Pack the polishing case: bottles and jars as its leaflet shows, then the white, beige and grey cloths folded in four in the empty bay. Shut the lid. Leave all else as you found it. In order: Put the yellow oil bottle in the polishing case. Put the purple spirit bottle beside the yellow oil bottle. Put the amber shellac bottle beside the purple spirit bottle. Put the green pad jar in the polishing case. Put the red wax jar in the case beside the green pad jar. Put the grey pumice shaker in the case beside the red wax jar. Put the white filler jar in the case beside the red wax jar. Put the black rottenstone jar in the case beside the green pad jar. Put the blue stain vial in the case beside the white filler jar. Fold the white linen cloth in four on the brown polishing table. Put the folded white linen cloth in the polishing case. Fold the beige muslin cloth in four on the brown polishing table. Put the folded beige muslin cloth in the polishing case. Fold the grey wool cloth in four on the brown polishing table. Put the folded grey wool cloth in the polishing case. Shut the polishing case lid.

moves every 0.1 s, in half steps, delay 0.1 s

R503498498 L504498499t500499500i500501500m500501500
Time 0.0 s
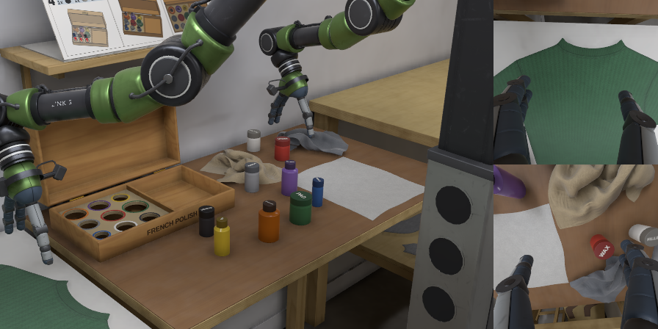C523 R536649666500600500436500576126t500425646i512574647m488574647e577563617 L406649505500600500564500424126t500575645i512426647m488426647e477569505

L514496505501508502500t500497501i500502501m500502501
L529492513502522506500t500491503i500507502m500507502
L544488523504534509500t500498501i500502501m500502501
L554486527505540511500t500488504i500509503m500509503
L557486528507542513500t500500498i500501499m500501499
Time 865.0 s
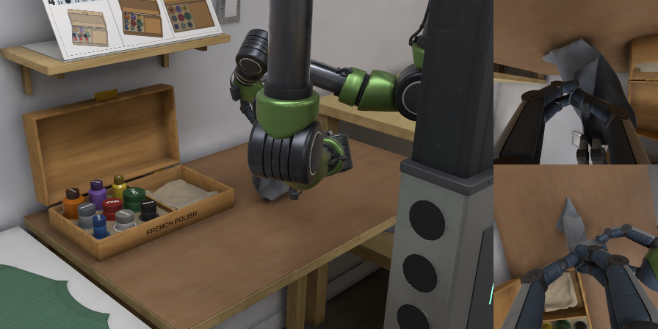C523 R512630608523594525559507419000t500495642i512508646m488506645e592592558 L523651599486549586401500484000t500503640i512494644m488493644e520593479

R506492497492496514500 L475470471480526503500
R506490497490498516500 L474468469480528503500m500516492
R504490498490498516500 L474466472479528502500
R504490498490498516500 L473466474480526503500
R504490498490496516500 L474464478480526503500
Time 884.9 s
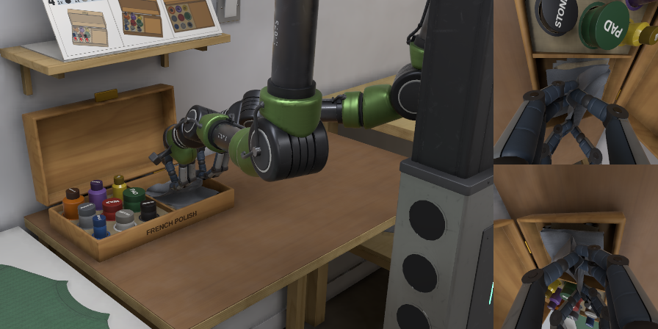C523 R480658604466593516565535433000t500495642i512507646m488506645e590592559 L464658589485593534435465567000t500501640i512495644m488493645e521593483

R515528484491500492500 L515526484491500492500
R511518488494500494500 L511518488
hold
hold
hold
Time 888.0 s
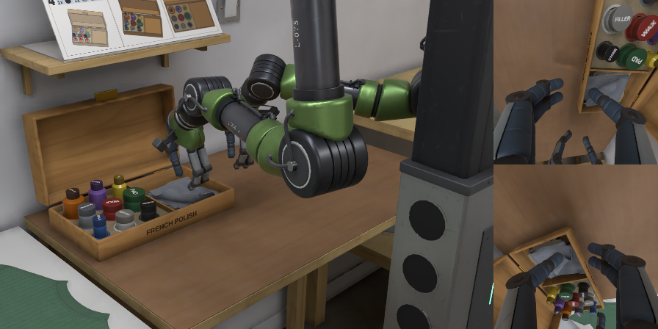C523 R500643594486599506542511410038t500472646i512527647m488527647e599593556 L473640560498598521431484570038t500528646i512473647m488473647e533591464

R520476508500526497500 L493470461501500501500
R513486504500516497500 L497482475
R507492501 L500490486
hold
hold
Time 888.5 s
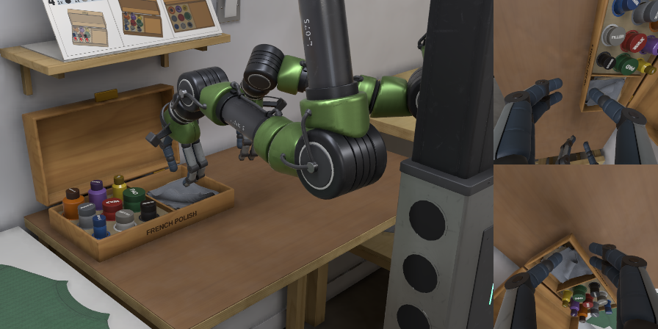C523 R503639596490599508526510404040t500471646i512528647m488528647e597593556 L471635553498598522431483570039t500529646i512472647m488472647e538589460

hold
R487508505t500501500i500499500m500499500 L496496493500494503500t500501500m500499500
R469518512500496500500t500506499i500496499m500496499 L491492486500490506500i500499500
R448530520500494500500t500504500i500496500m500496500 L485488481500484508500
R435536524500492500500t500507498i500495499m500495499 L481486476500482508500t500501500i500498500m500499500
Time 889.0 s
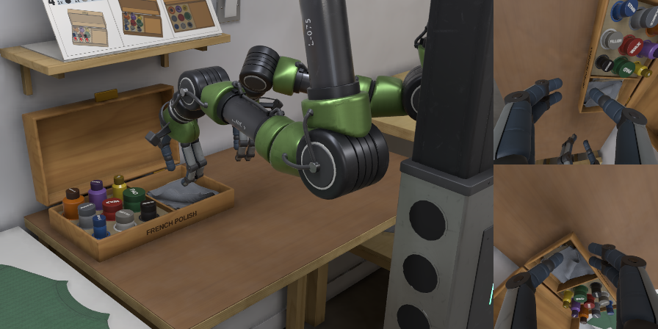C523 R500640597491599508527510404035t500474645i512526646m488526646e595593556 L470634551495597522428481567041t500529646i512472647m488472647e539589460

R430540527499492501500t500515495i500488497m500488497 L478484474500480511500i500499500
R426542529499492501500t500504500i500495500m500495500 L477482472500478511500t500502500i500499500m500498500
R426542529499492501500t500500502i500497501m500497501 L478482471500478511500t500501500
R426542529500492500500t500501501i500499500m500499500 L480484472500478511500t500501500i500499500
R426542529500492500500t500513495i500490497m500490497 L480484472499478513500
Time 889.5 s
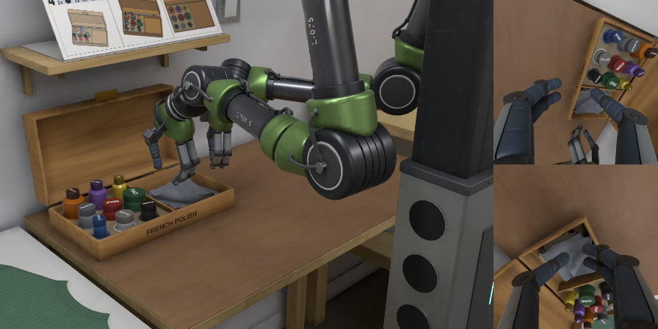C523 R485649603491599507533509406020t500481645i512518646m488518646e581590560 L465631546485597521421476556044t500531646i512470647m488470647e541588457

R427542530500492500500t500503501i500496501m500496501 L478482474499476513500t500502500i500498500m500498500
R434550523499494501500t500499502 L477482472499476513500
R445556517499494501500t500500501i500499500m500499500 L477482469500476514500t500502500i500498500
R465562505t500498501i500501500m500500501 L478482471500476514500m500499500
R483560498 L478480474500478514500t500501500i500498500m500499500
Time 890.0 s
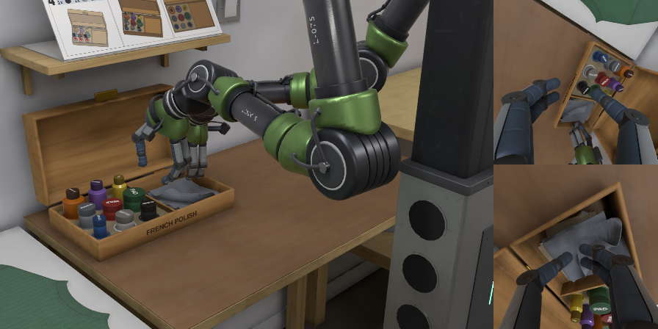C523 R470660608491599505537508408009t500487644i512513646m488513646e564583566 L459627540473595517415469542047t500533646i512468647m488468647e542587455

R496550493i500501501m500501501 L483482478500480511500t500501500m500499500
R500538492 L487486485499484510500
R500522489 L493492490
R500512483
R499502477
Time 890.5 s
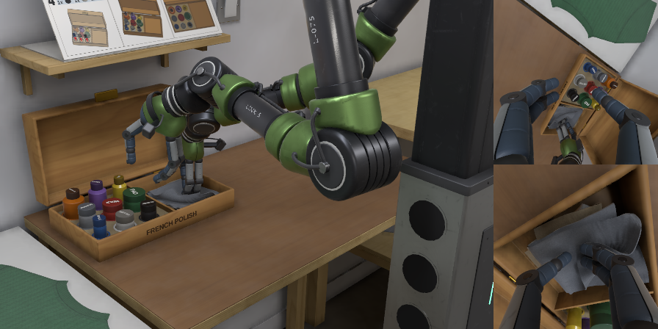C523 R469669606490599505538509408012t500485645i512514647m488514647e557579567 L456625536465593513413463532049t500534646i512467647m488468647e542586454

R499498475
R499498475
R499498475
R499496475
R498496476
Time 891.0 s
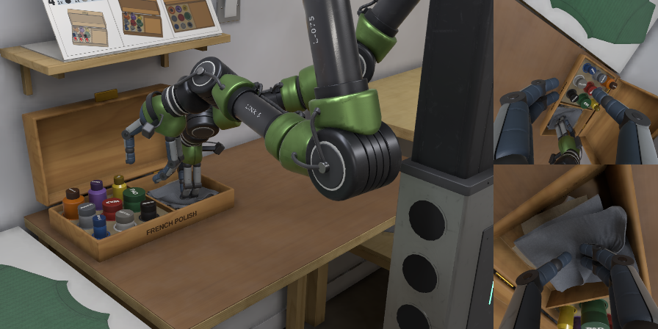C523 R468669601490599505538509408012t500485645i512514647m488514647e557579565 L455625536465593513413462532049t500534646i512467647m488468647e542587454

R498494476
R497494475
R498492473
R498490476
R499488477
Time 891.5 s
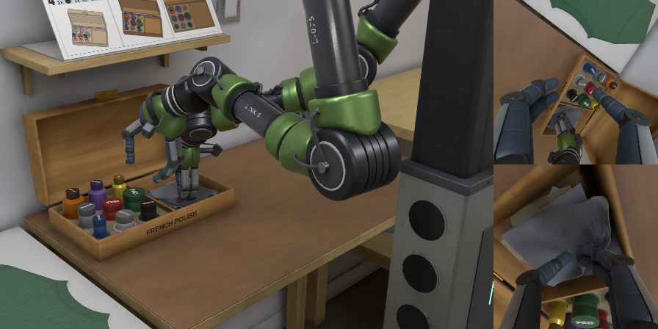C523 R467668596490599505538509408012t500485645i512514647m488514647e557580563 L455625536465593513413463532049t500534646i512467647m488468647e542587454

R498486479
R500484480
R498480482
R500480483
R498478484
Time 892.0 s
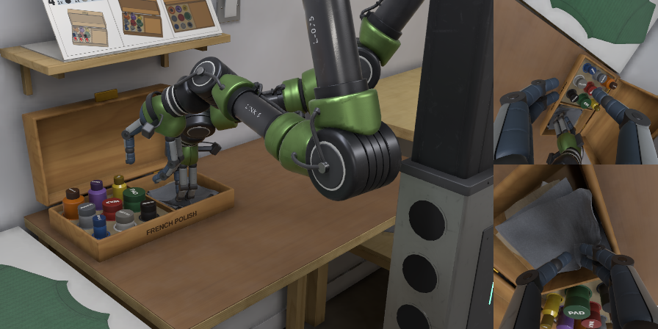C523 R466665592490599505538509408012t500485645i512514647m488514647e558581561 L455625536465593513413463532049t500534646i512467647m488468647e542587454

R500478486
R500474489
R503474491
R503474491
R503476491
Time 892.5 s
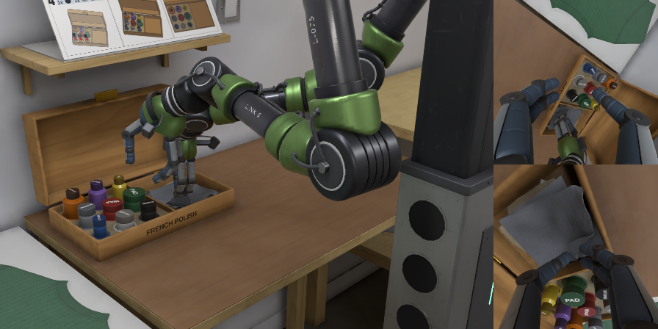C523 R466661589490599505538509408012t500485645i512514647m488514647e560582560 L455625536465593513413463532049t500534646i512467647m488468647e542587454

R501476493
R501474493
R501476493
R501482493
hold
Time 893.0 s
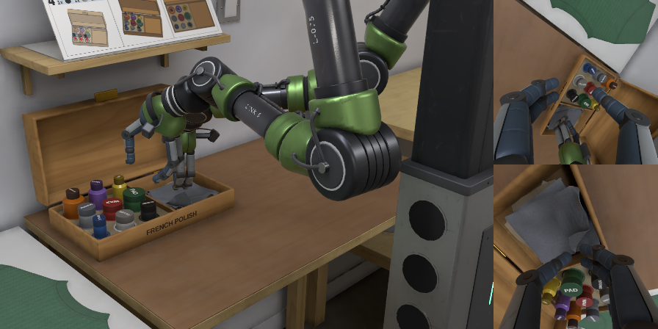C523 R465656588490599505538509408012t500485645i512514647m488514647e561583559 L455625536465593513413463532049t500534646i512467647m488468647e542587454

hold
hold
R507502515500488497500
R509508531500478494500
R512512545501466493500
R514514552500462492500
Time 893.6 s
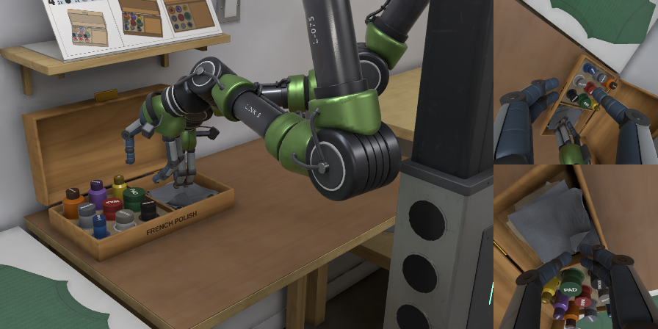C523 R466656589491600505543508410012t500485645i512514647m488514647e562583560 L455625536465593513413463532049t500534646i512467647m488468647e542587454

R515516553500458492500
R515520551500460492500
R511530541500468494500
R506540528500480497500
R503544514500490497500
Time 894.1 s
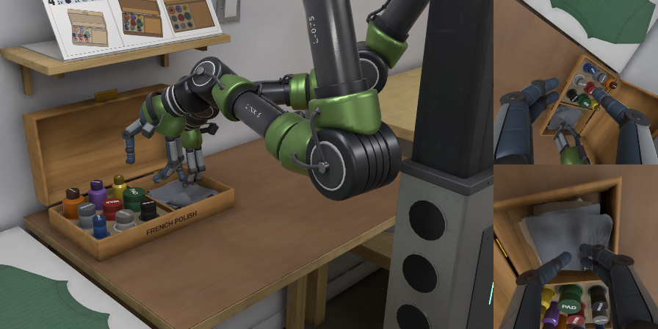C523 R468660600497600503566504425012t500485645i512514647m488514647e563583565 L455625536465593513413463532049t500534646i512467647m488468647e542587454

R502540504
R497526492500498500500
R495512482
R494502475
R495498473
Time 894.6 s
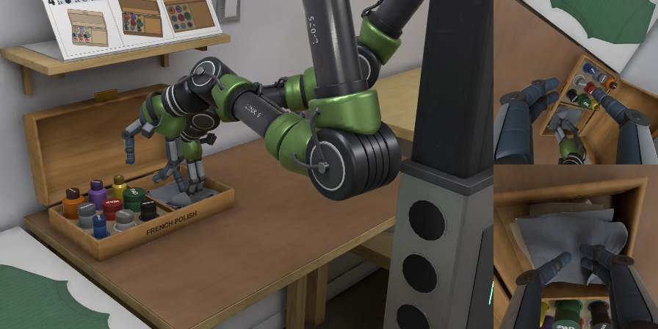C523 R468668600498600503570503428012t500485645i512514647m488514647e560581566 L455625536465593513413463532049t500534646i512467647m488468647e542587454

R495498473
R494496472
R494496472
R495494473
R495492473
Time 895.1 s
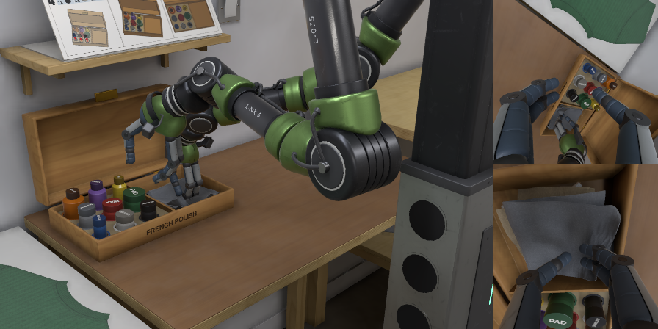C523 R466667595498600503570503428012t500485645i512514647m488514647e559581564 L455625536465593513413463532049t500534646i512467647m488468647e542587454

R497492472
R498492473
R501490473
R501488473
R502486474
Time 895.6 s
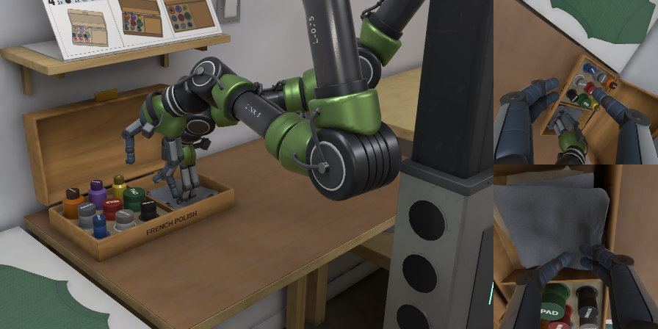C523 R465666589498600503570504428012t500485645i512514647m488514647e559581562 L455625536465593513413463532049t500534646i512467647m488468647e542587454

R502484477
R502480480
R504476484
R505474489
R507472490
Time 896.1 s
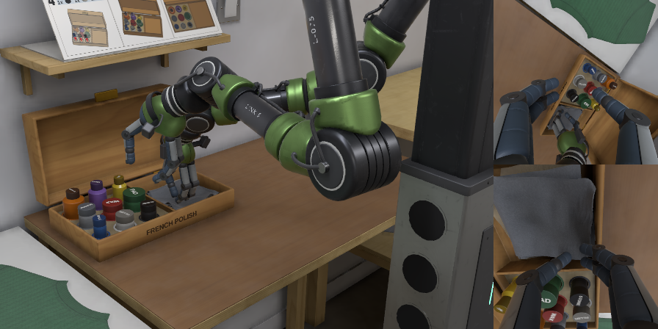C523 R465663585498600503570504428012t500485645i512514647m488514647e561582560 L455625536465593513413463532049t500534646i512467647m488468647e542587454

R507472493
R507472493
R507474493
R506480494
hold
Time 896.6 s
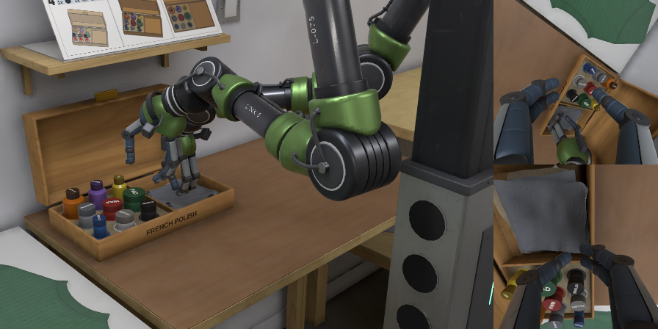C523 R466657583498600503570504428012t500485645i512514647m488514647e564584559 L455625536465593513413463532049t500534646i512467647m488468647e542587454

hold
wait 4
R501500501
hold
hold
hold
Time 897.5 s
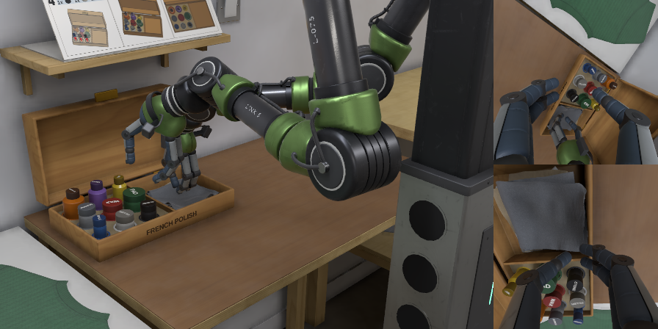C523 R466656583498600503570503428012t500485645i512514647m488514647e564584559 L455625536465593513413463532049t500534646i512467647m488468647e542587454

R518490501500502503500t500498500i500502500m500502500
R537482502502506504500t500496500i500504500m500504500
R561476503500508506500t500495500i500505500m500505500
R578468502500510508500
R593464504500512508500t500495500i500506500m500506500
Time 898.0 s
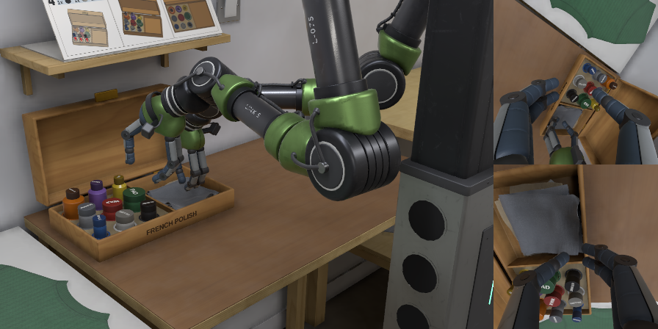C523 R472653583495600503567505426020t500481645i512518647m488518647e570587558 L455625536465593513413463532049t500534646i512467647m488468647e542587454

R603460505502514510500i500504500m500504500
R608460509502516510500t500493500i500507500m500507500
R611462514500516508500t500497500i500503500m500503500
R614468520500516506500t500493500i500507500m500507500
R615472524503516503500t500497500i500504500m500504500
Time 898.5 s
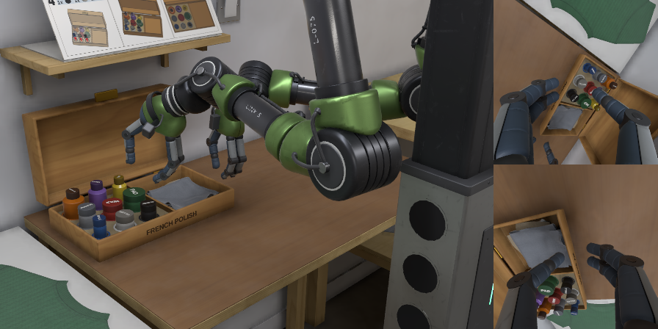C523 R493645585489599504559510420033t500474645i512525647m488525647e593593556 L455625536465593513413463532049t500534646i512467647m488468647e542587454

R615478530501516501500t500492500i500508500m500508500
R615480533503516500500t500497500i500503500m500503500
R614482534503516500500t500492500i500508500m500508500
R614480534503518500500t500497500i500503500m500503500
R614480534503518500500t500492500i500508500m500508500
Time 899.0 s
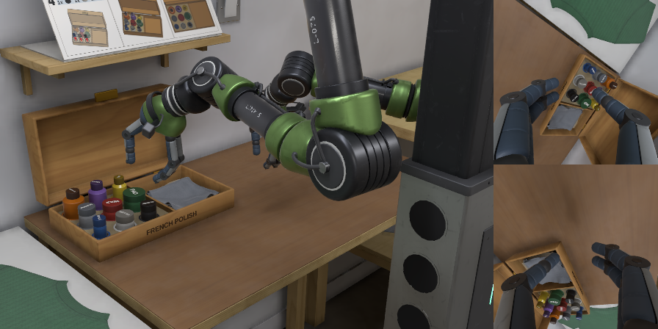C523 R517641592488599507549512414051t500465646i512533647m488533647e614593552 L456625536465593513413462532049t500534646i512467647m488468647e542587454

R614480534503518500500t500497500i500503500m500503500
R614482534503516500500t500492500i500509500m500509500
R612482533500516500500t500497500i500504500m500504500
R604484530500514500500t500492500i500508500m500508500
R594484526503514500500t500496500i500504500m500504500
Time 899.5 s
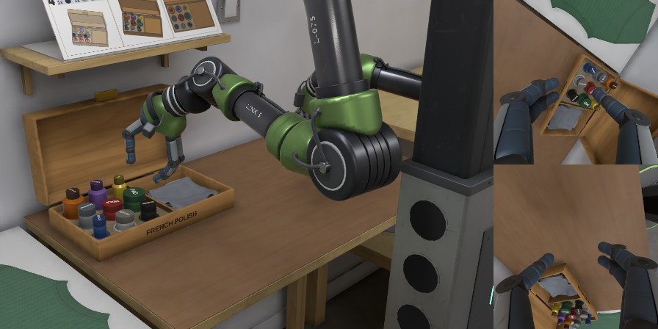C523 R541637599488599509538513408066t500458646i512541647m488541647e631589543 L456625536465593513413462532049t500534646i512467647m488468647e542587454

R580488524503512500500t500494500i500506500m500506500
R565490518503510500500
R541494512
R520496505
hold
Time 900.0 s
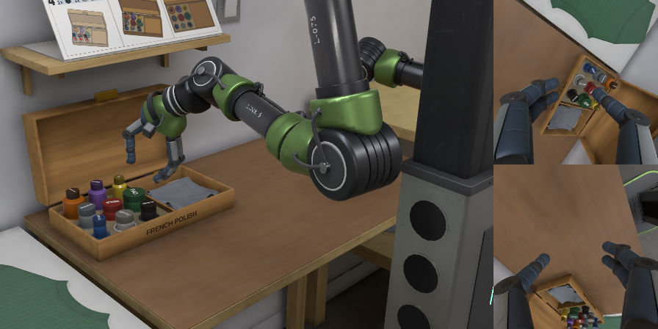C523 R555635603488599511531514406079t500451646i512548647m488548647e637584532 L456625536465593513413462532049t500534646i512467647m488468647e542587454

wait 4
R500500500
hold
hold
R499500499 L496494516503504506500t500501500m500499500
L492490534505510513500i500499500m500498500
L486484553506516520500
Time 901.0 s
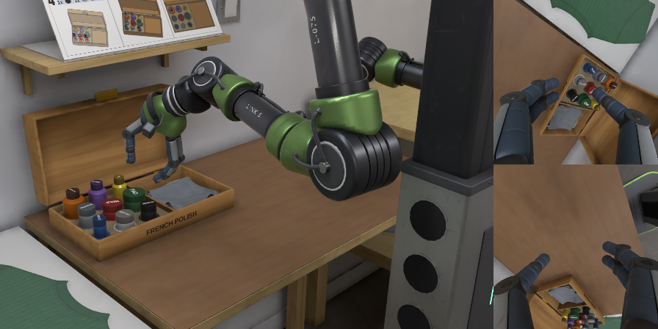C523 R555635604489599511531514406079t500451646i512548647m488548647e637584531 L455624536464592513413462532050t500534646i512467647m488467647e541587454

R500500500 L482482563508518524500t500502500i500498500
L479480571511520527500
L479478574511520527500m500498500
L480480573511522527500i500499500
L480478573511522527500t500501500i500498500
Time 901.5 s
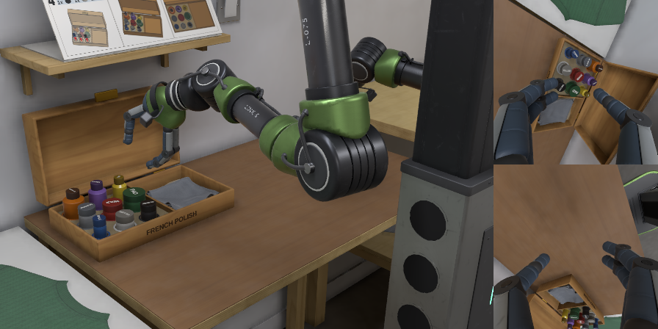C523 R555635604489599511531514406079t500451646i512548647m488548647e637584531 L451621550452584523425446539053t500536646i512465647m488466647e537588457

L479480571511522527500
L479480571511520527500t500502500m500499500
L478480573511522527500
L478482573511520527500i500499500m500498500
L476484574512516525500t500501500
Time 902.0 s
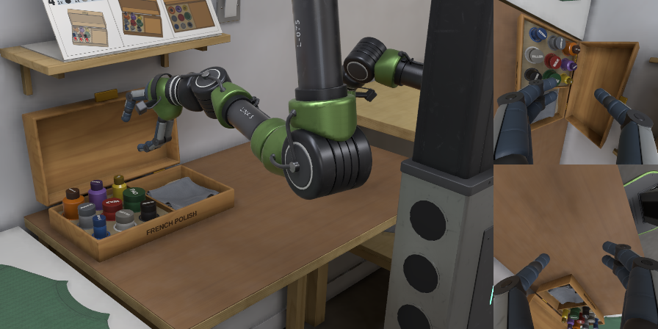C523 R555635604489599511531514406079t500451646i512548647m488548647e637584531 L446616565441572537444431545056t500537646i512464647m488464647e532590462

L472486576515512522500t500501500i500498500
L471490577516508521500
L466492579517504519500t500501500m500499500
L466494579519502518500t500501500
L465494577519500518500t500501500i500499500m500499500
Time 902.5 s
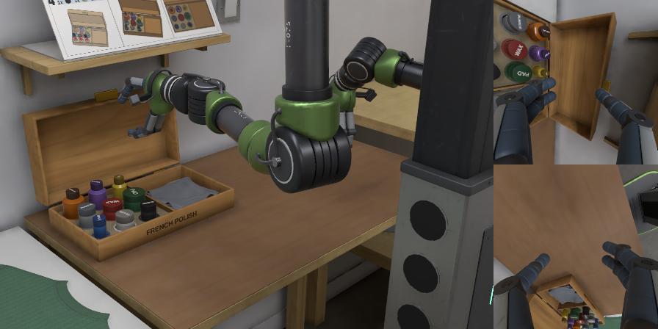C523 R555635604489599511531514406079t500451646i512548647m488548647e637584531 L440613582434557548460418542059t500538646i512462647m488463647e526593472

L466494576517500517500t500501500m500499500
L470494571516500515500
L475494561514502514500
L481496549512502511500
L488496530
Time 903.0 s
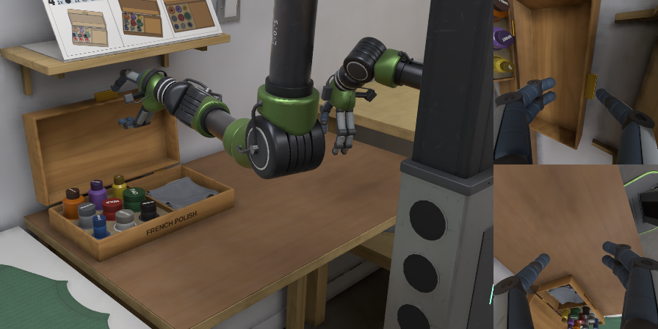C523 R555635604489599511531514406079t500451646i512548647m488548647e637584531 L433612598428543554470410531060t500539646i512462647m488462647e519593486

L495496514504500504500
hold
hold
hold
hold
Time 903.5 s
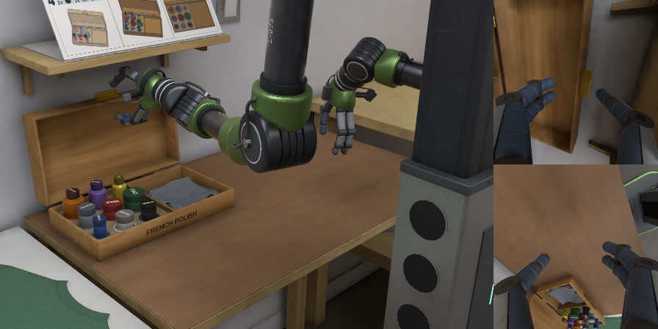C523 R555635604489599511531514406079t500451646i512548647m488548647e637584531 L431612602427539556473408528061t500539646i512462647m488462647e517593490

hold
L501500496
L500500494
hold
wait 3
L493500507
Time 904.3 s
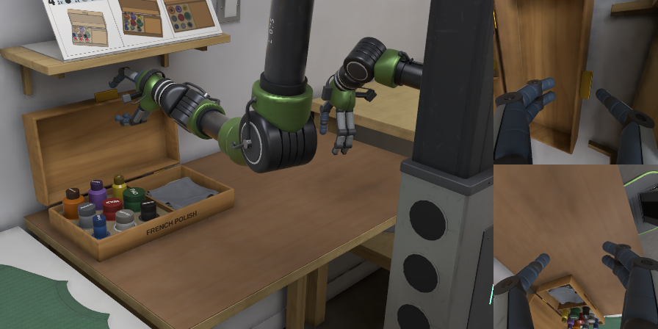C523 R555635604489599511531514406079t500451646i512548647m488548647e637584531 L431612601427539556473408528061t500539646i512462647m488462647e517593490

L485504516
L477506525
L472510529
L470510532
L467510532
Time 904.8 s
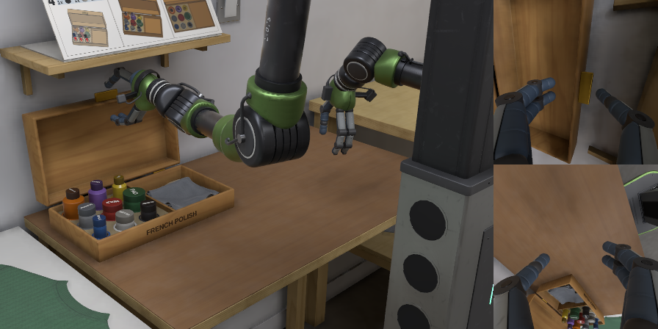C523 R555635604489599511531514406079t500451646i512548647m488548647e637584531 L427614606427538556473408528061t500539646i512462647m488462647e514592494

L467510532
L468510530
L474508527
L479506522
L488502513
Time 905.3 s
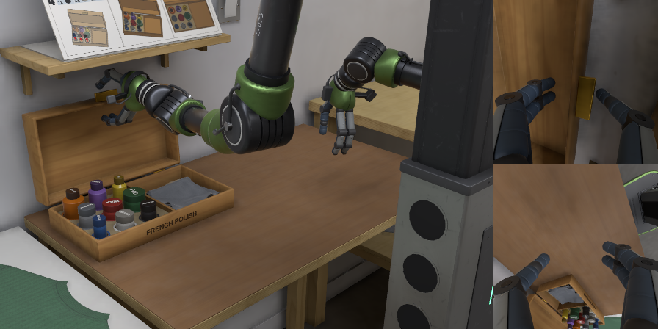C523 R555635604489599511531514406079t500451646i512548647m488548647e637584531 L420616613427538556473408528061t500539646i512462647m488462647e509590503

hold
hold
Lt500497500i500503500m500503500
L501500499t500494499i500504499m500504499
Lt500498500i500503500m500502500
Lt500494499i500505499m500505499
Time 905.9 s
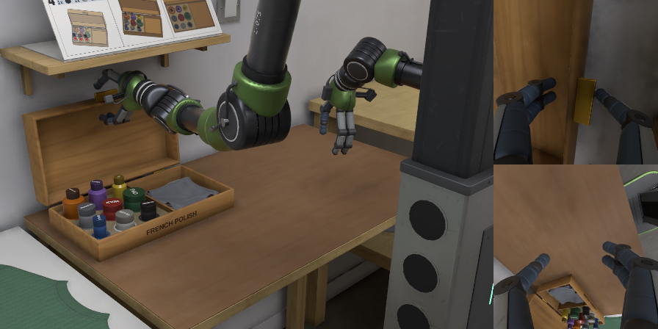C523 R555635604489599511531514406079t500451646i512548647m488548647e638584531 L419616614427539556473408528056t500537645i512464646m488464647e507589506

Lt500501500i500500501m500500501
Lt500500501
L503500497t500500501i500501500m500501500
Lt500497500i500504500m500504500
Lt500493499i500506499m500506499
L500500497t500498500i500503500m500503500
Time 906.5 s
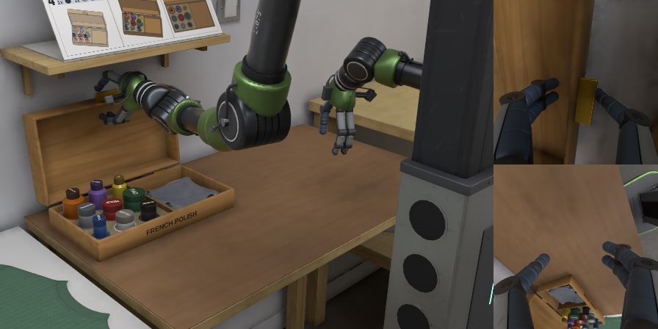C523 R555635604489599511531514406079t500451646i512548647m488548647e637584531 L419617614427539556473408528049t500533646i512467647m488468647e507589506

L500500497t500492498i500506499m500506499
Lt500501500i500500501m500500501
Li500499500m500499500
Lt500501501i500499500m500500501
L503500497i500501500m500501500
Lt500497500i500504500m500504500
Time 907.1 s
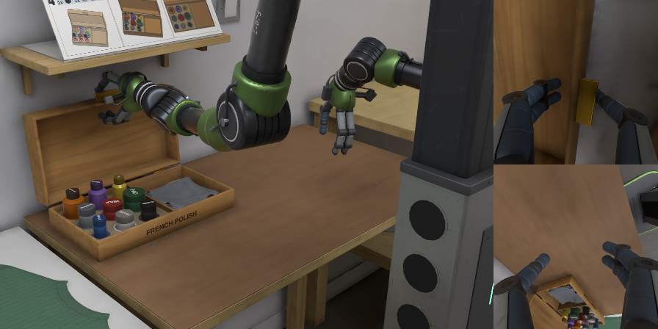C523 R555635604489599511531514406079t500451646i512548647m488548647e637584531 L419617614427539556473408528042t500530645i512470646m488471647e507589506

Lt500497499i500503500m500504499
L501500499t500489497i500509498m500510498
Lt500498500i500502500m500502500
Lt500492499i500506499m500506499
L503500497t500501501i500500501m500500501
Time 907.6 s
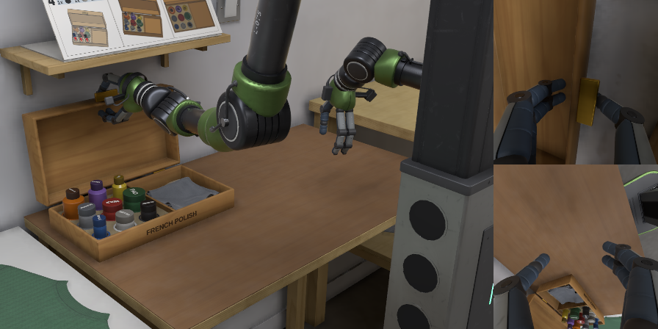C523 R555635604489599511531514406079t500451646i512548647m488548647e637584531 L419617614427539556473408528028t500523644i512477646m488478646e507589506

Lt500493499i500505499m500506499
Lt500503501i500499501m500498501
hold
Lt500504502
Lt500502501
hold
Lt500499500
L501498496
L504498493
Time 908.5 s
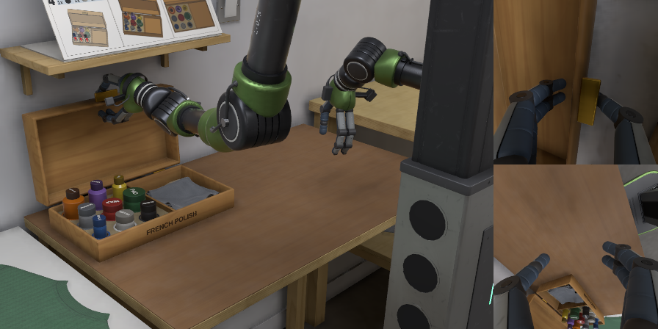C523 R555635604489599511531514406079t500451646i512548647m488548647e637584531 L419617614427539556473408528030t500525646i512478647m488477647e507589505

L508498491
L511498488t500499499
L512496487499500499500
L514496486t500498499
L517494483497500497500i500499500m500499500
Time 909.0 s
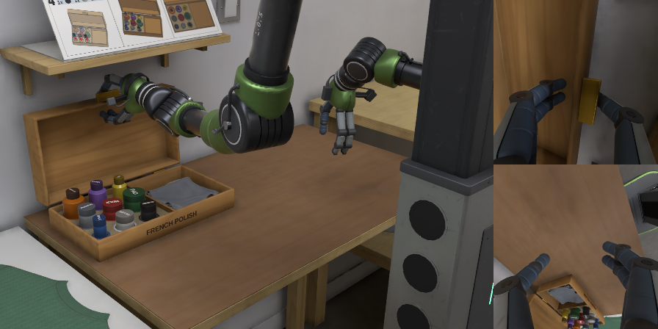C523 R555635604489599511531514406079t500451646i512548647m488548647e637584531 L421617612427539556473408529030t500525646i512478647m488477647e508590504

L519494480497500497500
L521494478497500497500
L522494477497500497500
L525494474496500496500t500500499i500499500
L526494473496500496500
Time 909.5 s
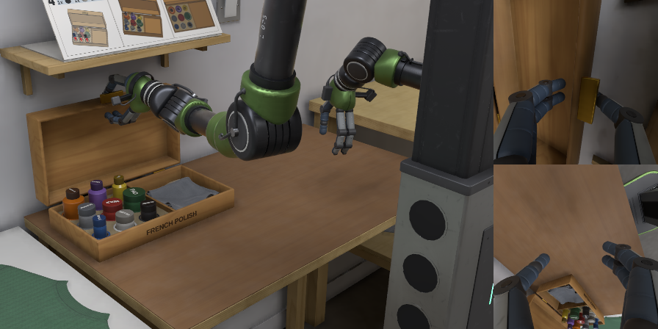C523 R555635604489599511531514406079t500451646i512548647m488548647e637584531 L425616608428542555471410531031t500525645i512477647m488477647e511591499

L528496468494500494500m500499500
L528496468493500493500t500499500
L530496468491500492500
L530496468490500490500
L530498468490500490500
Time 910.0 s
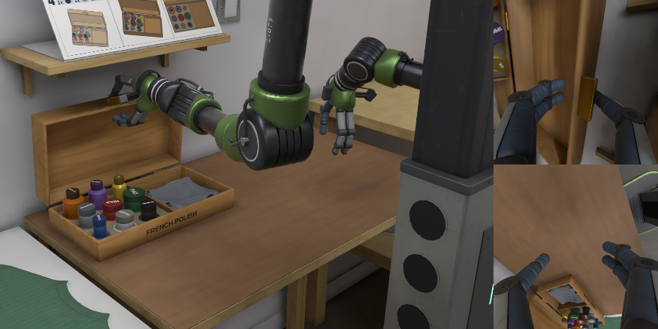C523 R555635604489599511531514406079t500451646i512548647m488548647e637584531 L430616602430549552466413536033t500526645i512476647m488476647e516593492

L529498470488500489500
L529498470488500489500
L529498470487500488500t500499501
L528500471487500488500i500501500m500501500
L526500473487500488500t500499500
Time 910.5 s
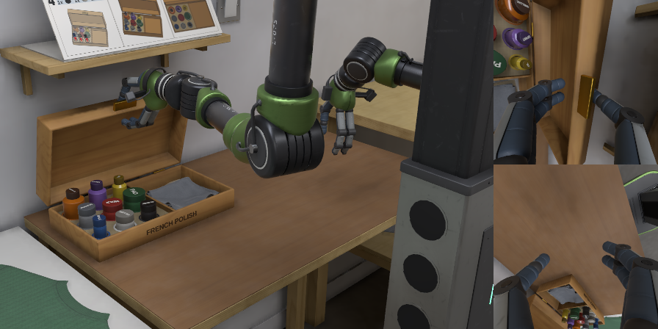C523 R555635604489599511531514406079t500451646i512548647m488548647e637584531 L436616596435559548459420543032t500525646i512476647m488476647e519593486

L525500474488500489500t500497499i500502499m500502499
L525500474488500489500t500498500i500501500m500502500
L525504474490500490500t500497500i500502500m500502500
L523504475490500490500t500493498i500505499m500505499
L523504475491500492500t500488496i500509498m500508498
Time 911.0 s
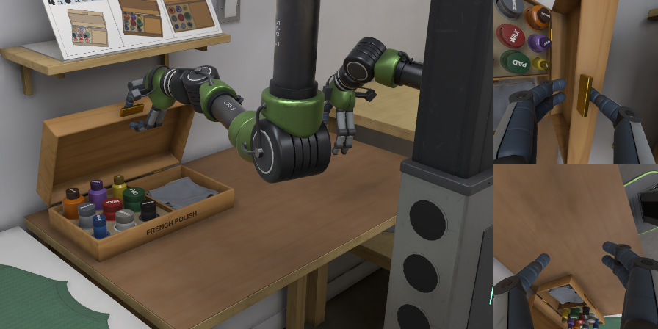C523 R555635604489599511531514406079t500451646i512548647m488548647e637584531 L441617591440568542453427549028t500523646i512478646m488478647e521593481

L523506475493500493500t500487495i500510497m500510497
L523508475494500494500t500491497i500507498
L522508477t500507503i500496502m500497502
L521508478m500497502
L518508481t500508504
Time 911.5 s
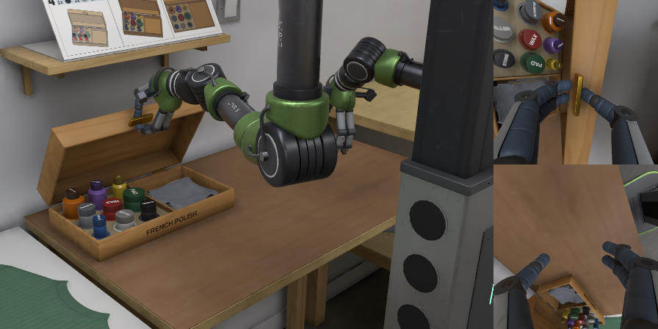C523 R555635604489599511531514406079t500451646i512548647m488548647e637584531 L446619586443572539450431553016t500516644i512484645m488483646e523593477

L514508486t500502501i500499501m500499500
Lm500501500
Lm500501500
hold
hold
hold
